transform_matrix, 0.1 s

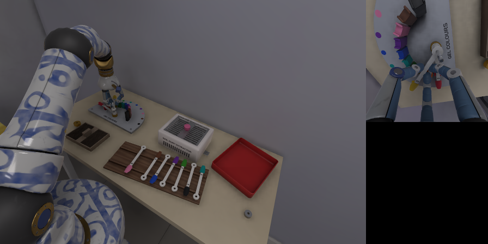R 445 473 806, 2 0 -100, -86 50 -2, 11, tips 0 -15 147, 10 6 146, -11 7 146. Base. Camera 150 -260 1323, 57 52 -64, 72 -69 9
matrix: -0.504 -0.863 0.023 0.445 -0.864 0.504 -0.004 0.473 -0.008 -0.022 -1.000 0.806; gripper: 0.011; thumb: 0.000 -0.015 0.147; index: 0.010 0.006 0.146; middle: -0.011 0.007 0.146
base: 0.000 0.000 0.000

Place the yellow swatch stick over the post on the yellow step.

matrix: -0.504 -0.864 0.024 0.445 -0.864 0.504 -0.003 0.473 -0.010 -0.022 -1.000 0.799; gripper: 0.012; thumb: 0.000 -0.016 0.147; index: 0.011 0.006 0.146; middle: -0.012 0.007 0.146
